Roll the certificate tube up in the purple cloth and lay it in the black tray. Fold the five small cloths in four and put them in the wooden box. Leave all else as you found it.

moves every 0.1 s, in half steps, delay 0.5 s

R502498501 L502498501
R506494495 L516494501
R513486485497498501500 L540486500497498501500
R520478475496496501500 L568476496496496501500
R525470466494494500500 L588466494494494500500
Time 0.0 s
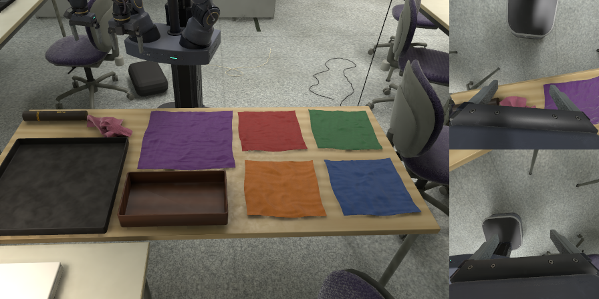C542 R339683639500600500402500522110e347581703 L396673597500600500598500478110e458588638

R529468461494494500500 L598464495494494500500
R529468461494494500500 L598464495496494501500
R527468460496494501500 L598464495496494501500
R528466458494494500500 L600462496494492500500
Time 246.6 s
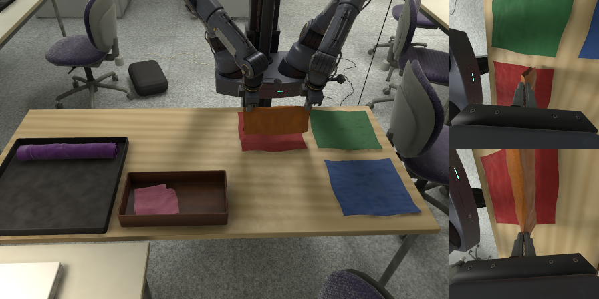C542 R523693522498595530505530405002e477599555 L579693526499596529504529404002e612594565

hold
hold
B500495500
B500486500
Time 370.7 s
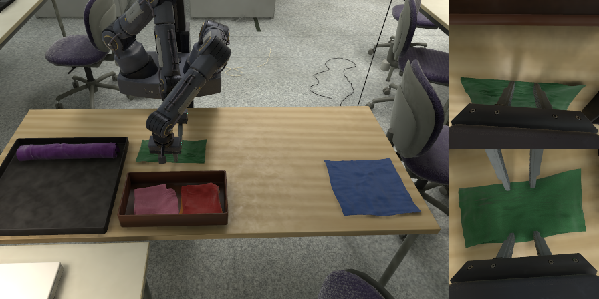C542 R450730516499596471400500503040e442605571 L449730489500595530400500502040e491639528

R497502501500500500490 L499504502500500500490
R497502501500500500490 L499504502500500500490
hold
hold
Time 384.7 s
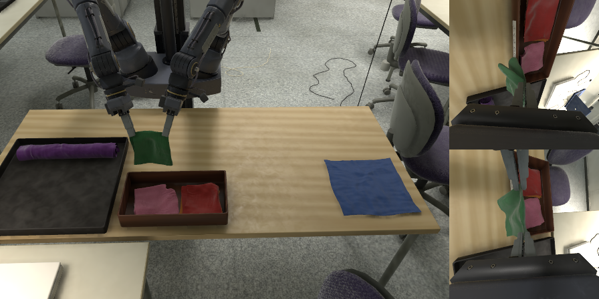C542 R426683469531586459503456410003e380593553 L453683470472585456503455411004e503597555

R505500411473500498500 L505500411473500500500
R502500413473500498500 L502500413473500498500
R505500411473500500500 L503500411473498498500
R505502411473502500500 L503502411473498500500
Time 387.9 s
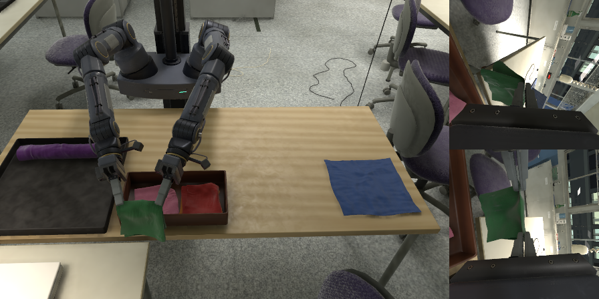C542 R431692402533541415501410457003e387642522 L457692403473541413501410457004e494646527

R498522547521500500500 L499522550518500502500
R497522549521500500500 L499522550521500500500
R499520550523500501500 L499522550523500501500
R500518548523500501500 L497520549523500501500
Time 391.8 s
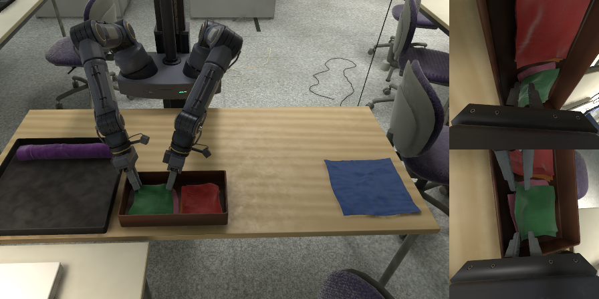C542 R429722447530589466503463407018e386626527 L455722448471589464503463407018e501631531

R500440515 L500440515
R500436513500500500508 L498434514500500500508
R501432511 L498430512
R501430511500498500506 L499430510500500500506
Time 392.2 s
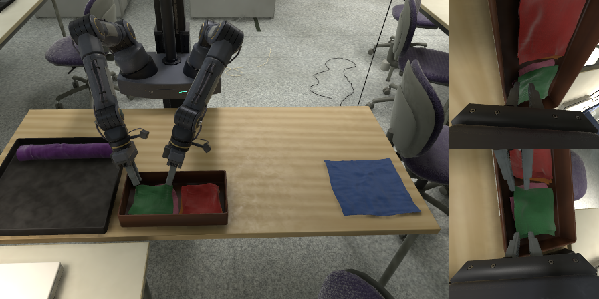C542 R429718449530589465503463407018e386622529 L455718450471589464503463407018e502627533

R501442511 L501444511
R500458508 L500458508
R500474506 L498474506
R499488504 L499486502
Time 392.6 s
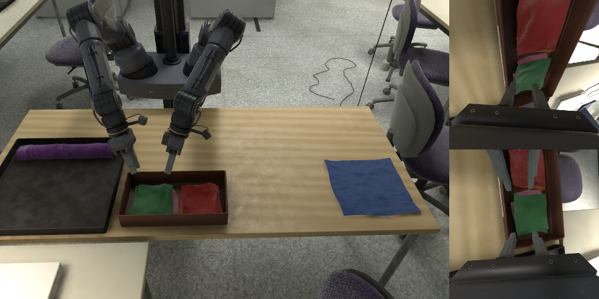C542 R429705452530589465503463407034e385614534 L455705453471589463503463407034e503619537

R499494502
hold
hold
hold
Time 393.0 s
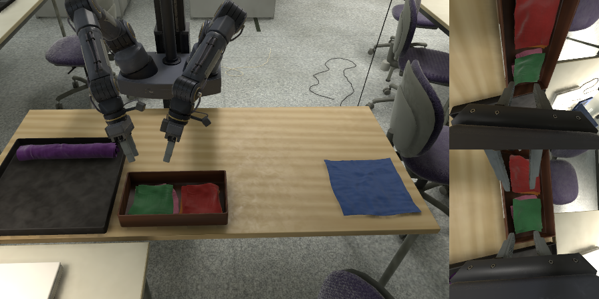C542 R429694453530589466504463407040e384607538 L455694454471589463503463407040e504613541

B500502500
B500507500
B500516500
L503498503 B500525500
B500533499
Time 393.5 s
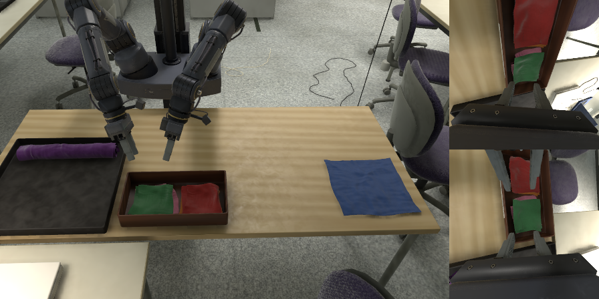C542 R429693454530589466504463407040e383607539 L455693454471589464503463407040e504612542

B500540499
B500547500
B500554500
B500559499
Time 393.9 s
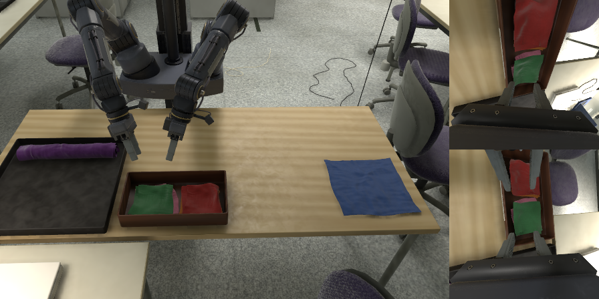C542 R431693454531589466504463407040e386607539 L458693454471589464503463407040e507612542

B500564499
B500568499
B500570500
L499498502 B500571500
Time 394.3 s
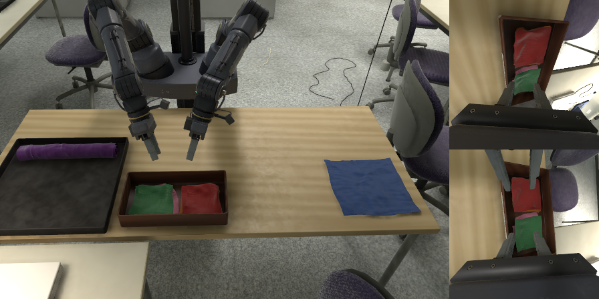C542 R450693455531589466503463407040e402607540 L477693456471589464503463407040e523612543

B500574499
B500573499
B500573499
B500569500
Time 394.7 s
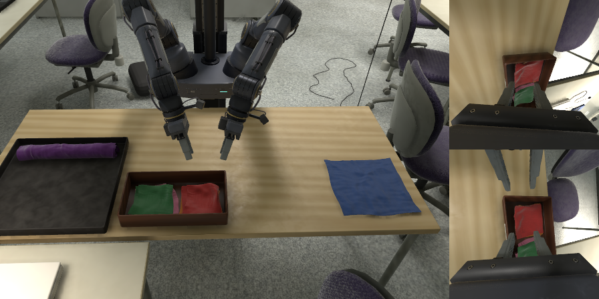C542 R477693456530589466503463407040e429607541 L504693457471589464503463407040e549612544

B500567500
B500562499
B500556499
B500551500
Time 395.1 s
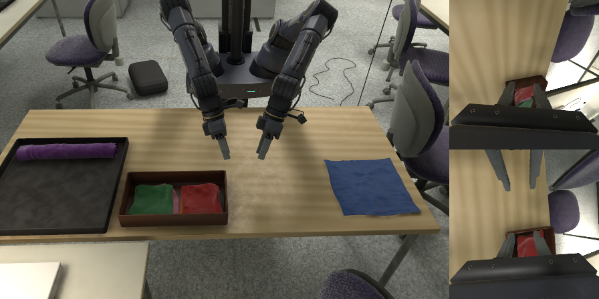C542 R508693457530589466503463407040e459607543 L534693458471589464503463407040e580612545

B500545500
B500537499
B500530499
B500522500
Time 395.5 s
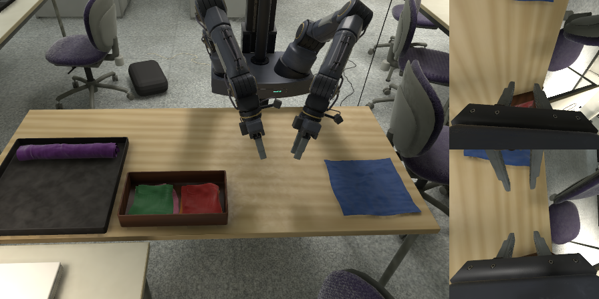C542 R535693459530589466503463407040e487607544 L562693459471589464503463407040e608612546

B500513500
hold
hold
hold
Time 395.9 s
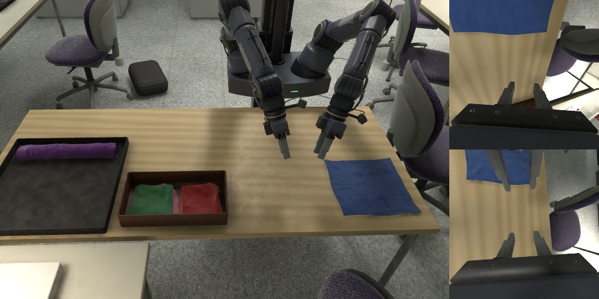C542 R553693459530589466503463407040e507607545 L579693460471588464502463407040e627612547

hold
hold
R514504509503500503500 L522502509503500497500
R528508517506502506500 L545508516506498495500
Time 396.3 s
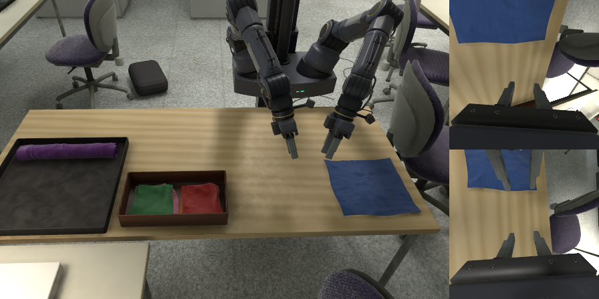C542 R558693459530589466503463407040e513607545 L584693460471588464502463407040e633612547

R547514525510502509500 L571512522511498493500
R554516528512502510500 L583516528513498492500
R559520531513502511500 L591518531514496490500
R556518530513504511500 L589516530512496489500
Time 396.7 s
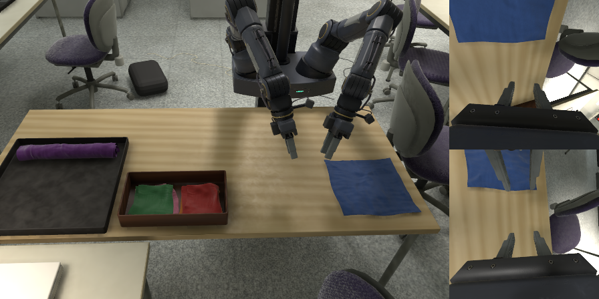C542 R557693459530589466503463407040e513607545 L584693460471589464502463407040e633612547

R557518531513504511500 L589516530514498490500
R557520531513502511500 L589518530514498490500
R556524530513502511500 L589518530514496490500
R552526529513502511500 L587520530514496490500
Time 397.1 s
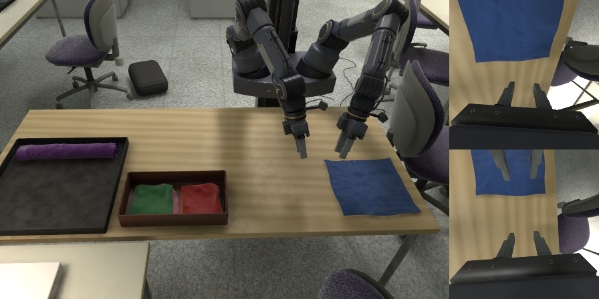C542 R567697464524593472504471404040e521607545 L599697465477593471502471404040e639611549

R552530529513502511500 L585526529514498490500
R549532526512502510500 L581532528514498490500
R547536523512500510500 L578538527512498489500
R545540523510500509500 L578542527512498489500
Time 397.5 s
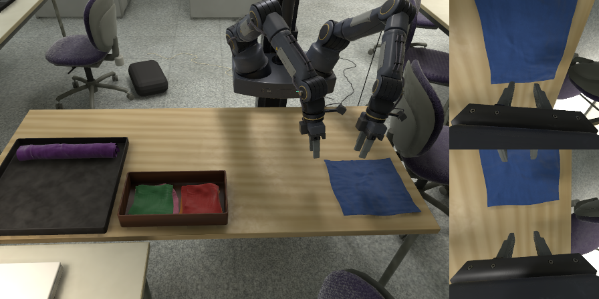C542 R578701470517597480503479402040e534611544 L616700470483596478502478402040e645611552

R543544522510500507500 L576548526514500490500
R540542521510500507500 L568548524513500492500
R532534518508500507500 L555540519509500492500
R519522512505502504500 L536524513506500495500
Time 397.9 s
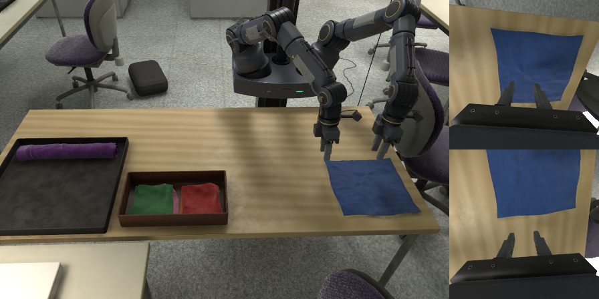C542 R589707475509599489503489401040e545618543 L634706476490599488503488401040e650612553

R508510507 L517510507503500497500
R503504503 L505504504
R499500502
L499498502
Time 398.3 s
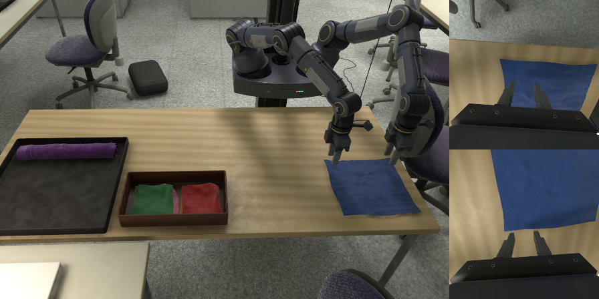C542 R600717480501600498504498400040e555630541 L652717482498600498503498400040e654618551

hold
hold
hold
hold
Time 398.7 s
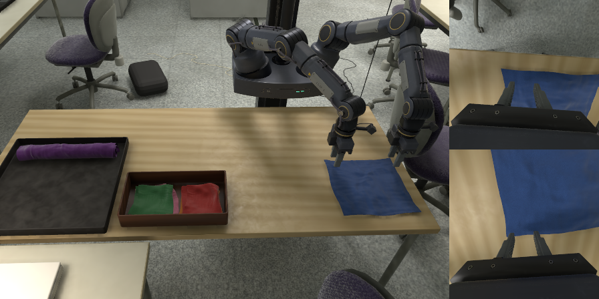C542 R602720481500600500503500400040e558635541 L655720483500600500503500400040e656621551

hold
R497498503 L495498503
hold
L497496501
R497498501
hold
R498510506 L498510506
R502532513 L498532514
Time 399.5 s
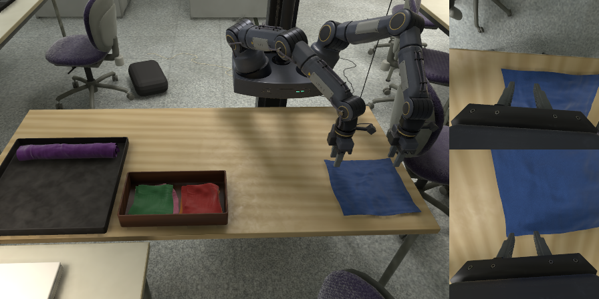C542 R602720481500600500503500400040e557635541 L655720483500600500503500400040e656621550

R503544518 L498544518
R501540517 L499540516
R498528512 L499528510
R498520508 L498520506
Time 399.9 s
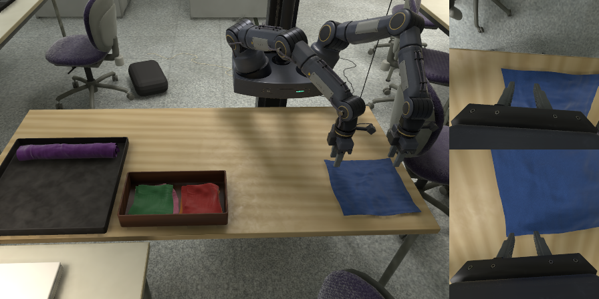C542 R602720481500600500503500400040e557635541 L655720483500600500503500400040e655620551

R499512504 L499512504
R499506502 L499506504
R498502506 L498502506
R496502511 L499502510
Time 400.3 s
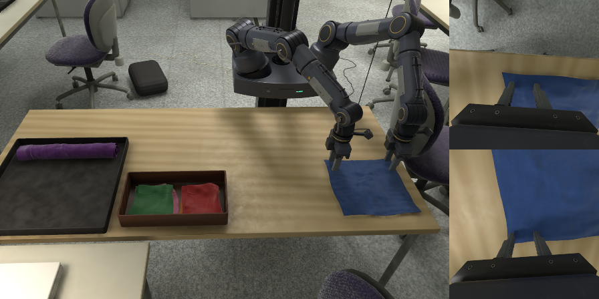C542 R602728484500600500503500400040e558637541 L655728486500600500503500400040e656623550

R498502520 L498502520
R497502529 L497502530
R497502537 L496502539
R497502543 L497502543
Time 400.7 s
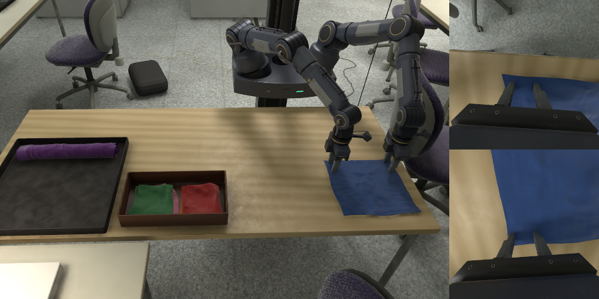C542 R602731484500600500503500400040e559638541 L655730486500600500503500400039e657624549

R498502547 L498502546
R498502547 L500502548
R498502547 L498502547
R496502547 L498502547
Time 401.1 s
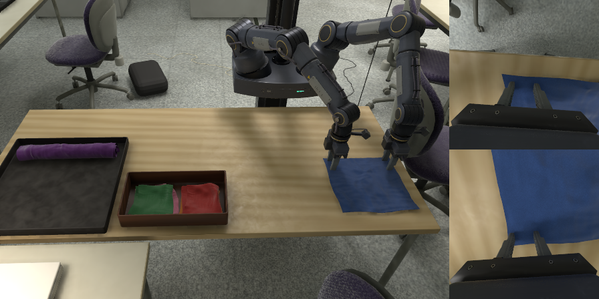C542 R602731487500600500503500400040e558635542 L655730489500600500503500400039e657622550

R496502547 L498502547
R497502543 L498502546
R498502539 L498502539
R497502535 L497502535
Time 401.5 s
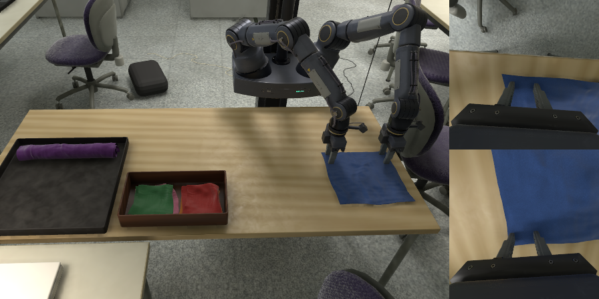C542 R602731497500600500503500400040e558628545 L655730499500600500503500400039e658617554

R497500524e508490513 L499500525
R498496514e508494509 L500496515
R498486506 L498486506
R498474499 L498474499
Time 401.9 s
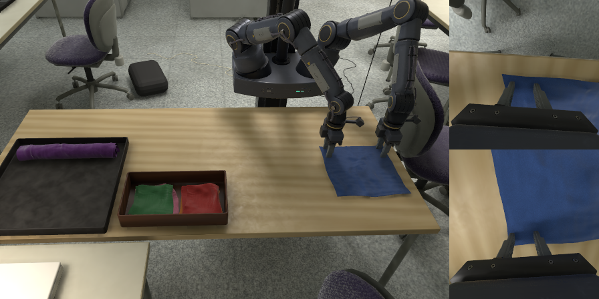C542 R602731505500600500503500400040e559622548 L655730507500600500503500400039e659613558

R499464483 L497462482
R499458462 L500458460
R499462437 L500462439
R501472425 L501472425
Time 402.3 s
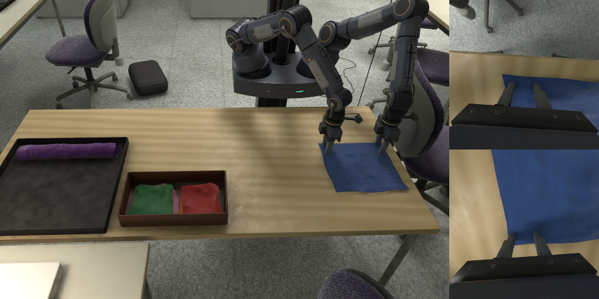C542 R602730510500600500503500400040e560619551 L655730511500600500503500400040e660611561

R501482425 L501482425
R500490439 L499490437
R500496460 L498494460
R500498481 L500496481
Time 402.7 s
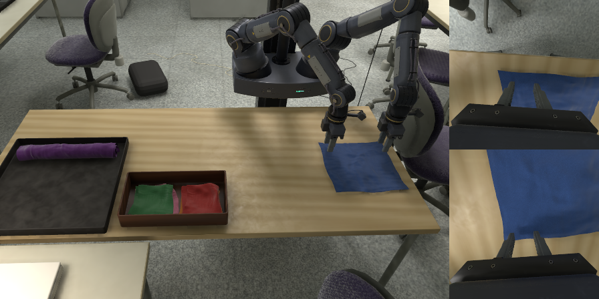C542 R602723504500600500503500400040e558617550 L655723505500600500503500400040e659609562

R498498493 L500498494
hold
hold
R499498502
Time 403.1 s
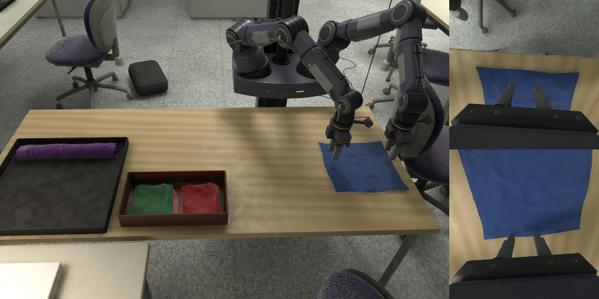C542 R602720489500600500503500400040e557626545 L655720491500600500503500400040e657615556

hold
R496510499500498500500 L501510503500498500500
R492532493500494500500 L503530503500494500500
R490544493500494500500 L505544504500494500500
R493542496500496500500 L501540503
R496528501 L499528502
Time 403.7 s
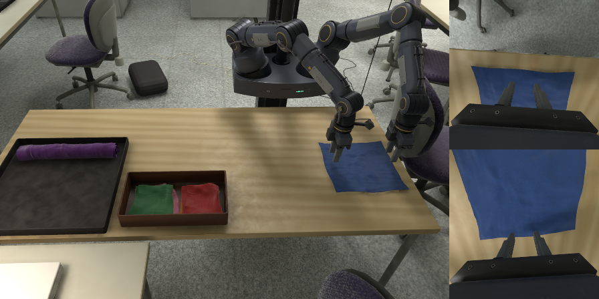C542 R602720487500600500503500400040e557629544 L655720489500600500503500400040e657616554

R497520501 L497518501
R497512501 L499512502
R497508501 L499508502
R499504504 L499504502
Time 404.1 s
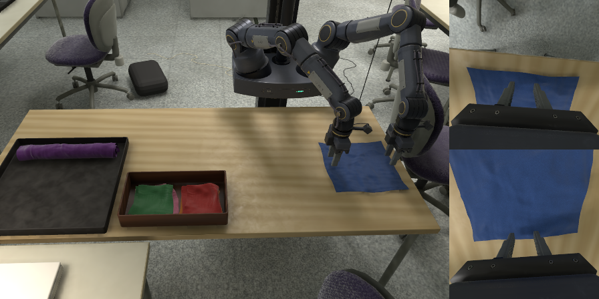C542 R601725486500600500506500400040e557633542 L656725489499600500506500400040e657619552

hold
R499504504500500500490 L497504501501500498490
R497504501500500500490 L497504501501500498490
R497504501500500500490 L499504502500500500490
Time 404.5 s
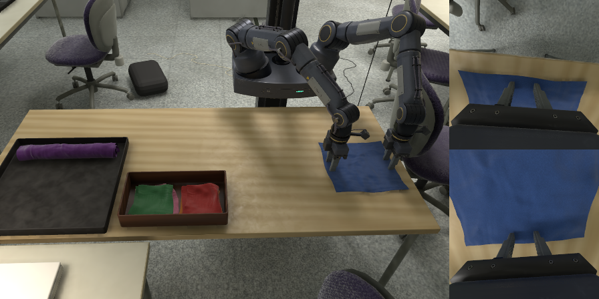C542 R601730486500600500506500400040e558636541 L656730489499600500506500400040e657622551

hold
hold
L497504503
R499502504500500500492 L497504503500500500492
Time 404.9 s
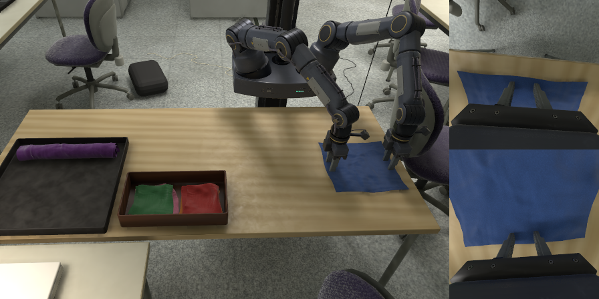C542 R601731486500600500506500400040e558636541 L656731489500600500506500400039e657622550

hold
hold
hold
R497504503500500500490 L499504504500500500490
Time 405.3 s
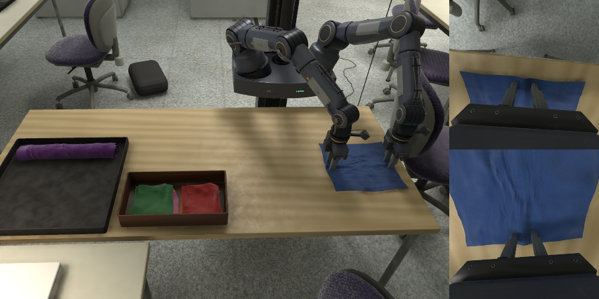C542 R601731486500600500506500400030e558636541 L656731489500600500506500400030e657622550

R497504503500500500490
hold
hold
R497502503500500500494 L499504502500500500494
R497502503500500500494 L499504502500500500494
